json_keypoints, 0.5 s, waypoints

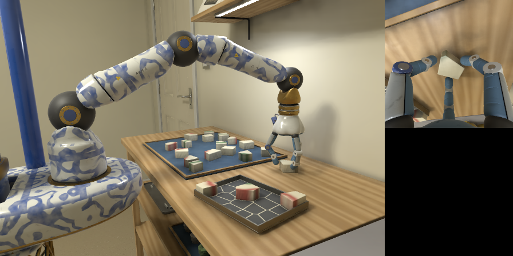R 652 -145 31, 0 0 -100, 71 -70 0, 51, tips 0 -34 147, 28 17 147, -29 17 147. Base. Camera 61 -760 310, 40 90 -19, 91 -41 -4
{"arm": {"points": [652.2, -144.3, 150.8, 627.2, -119.9, 30.7, 677.3, -169.5, 30.9], "thumb": [0.0, -33.6, 146.5], "index": [28.4, 16.8, 146.6], "middle": [-28.7, 16.7, 146.5]}, "base": [0.0, 0.0, 0.000]}

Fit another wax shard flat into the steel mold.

{"arm": {"points": [652.2, -144.3, 151.0, 632.5, -125.1, 30.9, 672.2, -164.4, 31.1], "thumb": [0.0, -24.8, 146.5], "index": [21.9, 12.9, 146.6], "middle": [-22.3, 12.4, 146.5]}, "base": [0.1, 0.0, 0.000]}
